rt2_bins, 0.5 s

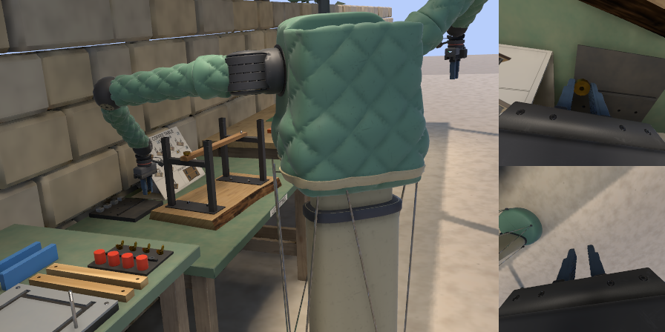R 506 -769 1222, 0 0 -100, 55 -84 0, 22. L 822 563 788, 0 0 -100, -75 66 0, 27. Base. Camera -1429 601 1491, 94 -22 -27, -24 -97 -6

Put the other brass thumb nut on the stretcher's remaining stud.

0 128 127 128 128 128 128 203 138 60 190 129 127 187 255 128 128 128
